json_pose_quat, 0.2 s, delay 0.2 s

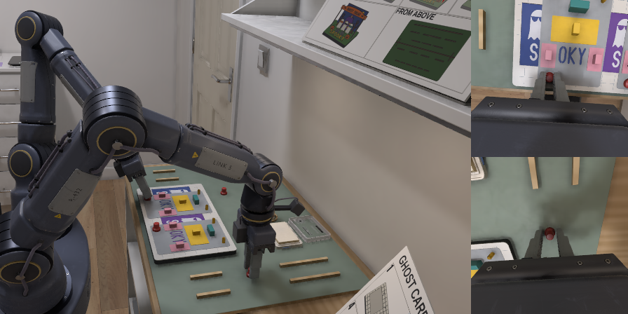R 510 -258 29, 0 0 -100, -1 -100 0, 25. L 336 100 46, 38 0 -92, -1 -100 0, 12. Base. Camera 185 -1009 626, 31 87 -39, 95 -31 7
{"right": {"position": [0.510, -0.258, 0.029], "rotation": [0.002, 1.000, -0.004, 0.001], "gripper": 0.025}, "left": {"position": [0.336, 0.100, 0.046], "rotation": [0.001, -0.981, 0.003, -0.194], "gripper": 0.012}, "base": [0.000, 0.000, 0.000]}

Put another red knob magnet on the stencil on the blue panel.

{"right": {"gripper": 0.011}, "left": {"position": [0.336, 0.100, 0.047], "gripper": 0.025}}
